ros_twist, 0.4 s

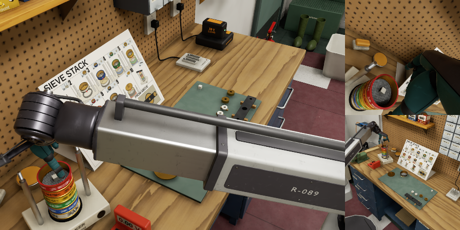R 699 295 236, -3 -14 -99, 97 -24 0, 67, tips 15 -10 122, 16 103 119, 5 41 97, -9 31 78, -18 32 70. Base. Camera 166 541 794, 46 -62 -64, -80 -60 0

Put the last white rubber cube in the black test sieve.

twist: {linear: {x: 0.002, y: -0.001, z: 0.015}, angular: {x: 0.00, y: 0.00, z: 0.00}}
gripper: {position: 0.062}
thumb: {thumb_x: 0.000, thumb_y: 0.010, thumb_z: 0.000}
index: {index_x: 0.000, index_y: -0.008, index_z: 0.003}
middle: {middle_x: 0.000, middle_y: -0.005, middle_z: -0.014}
ring: {ring_x: 0.000, ring_y: 0.000, ring_z: 0.000}
little: {little_x: 0.000, little_y: 0.000, little_z: 0.000}
cmd_vel: {linear: {x: 0.000, y: 0.000}, angular: {z: 0.000}}
